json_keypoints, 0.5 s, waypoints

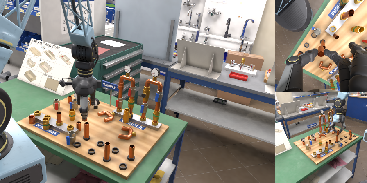R 501 229 167, 0 0 -100, 59 81 0, 15, tips 0 -21 175, 30 96 176, 0 17 178, -30 96 175. Base. Camera -1 -558 718, 65 63 -42, 72 -69 9
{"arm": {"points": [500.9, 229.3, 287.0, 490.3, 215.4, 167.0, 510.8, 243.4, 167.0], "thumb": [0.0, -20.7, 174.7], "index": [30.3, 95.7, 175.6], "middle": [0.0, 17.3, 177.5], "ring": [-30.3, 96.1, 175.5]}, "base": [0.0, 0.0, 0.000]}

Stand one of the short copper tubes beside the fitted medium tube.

{"arm": {"points": [476.5, 312.5, 242.9, 470.1, 304.8, 122.9, 482.2, 321.4, 122.9], "thumb": [0.0, 5.2, 162.2], "index": [30.3, 94.3, 175.8], "middle": [0.0, -24.7, 153.5], "ring": [-30.3, 94.9, 175.9]}, "base": [0.2, 0.0, 0.000]}
